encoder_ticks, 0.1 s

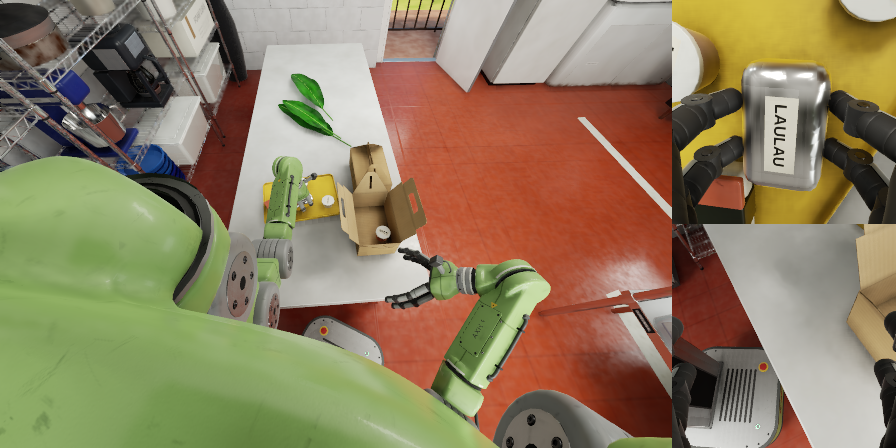R joints 10 -39 55 97 128 -161 85, 322 -53 229, -10 76 -64, 99 7 -7, 126, tips 18 -74 147, 18 74 147, -18 74 147, -18 -74 147. L joints 25 -2 42 53 31 -96 61, 534 396 50, 22 6 -97, -53 -83 -17, 54, tips 18 35 146, 18 -35 146, -18 -34 146, -18 35 146. Torso joints 783. Base. Camera 93 29 832, 44 21 -87, 43 -90 0
2167,1601,2672,3149,3499,214,3010,126,18,-74,147,18,74,147,-18,74,147,-18,-74,147,2330,2026,2526,2652,2405,957,2741,54,18,35,146,18,-35,146,-18,-34,146,-18,35,146,783,0,0,2048

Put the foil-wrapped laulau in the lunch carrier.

2167,1601,2672,3150,3500,213,3009,126,18,-74,147,18,74,147,-18,74,147,-18,-74,147,2322,2010,2588,2666,2441,875,2783,39,18,31,146,18,-26,145,-18,-26,145,-18,26,145,783,0,0,2048
